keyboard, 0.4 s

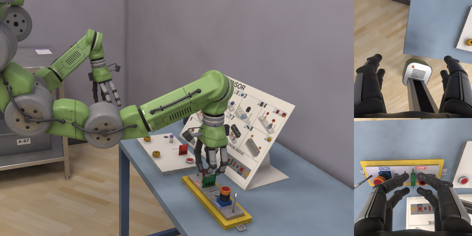R 127 511 874, 3 100 2, -44 0 90, 15, tips 19 -15 147, 18 16 146, -18 16 146, -18 -16 147. L -261 491 1346, 21 98 -3, 57 -15 -81, 126, tips 18 74 147, 18 -74 147, -18 -74 147, -18 74 147. Base. Camera 598, 2 38 93, 100 -6 0

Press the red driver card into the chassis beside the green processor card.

R> a5 r19 w16 z9 thumb 0 -5 0 index 0 4 0 middle 0 4 -1 ring 0 -3 1
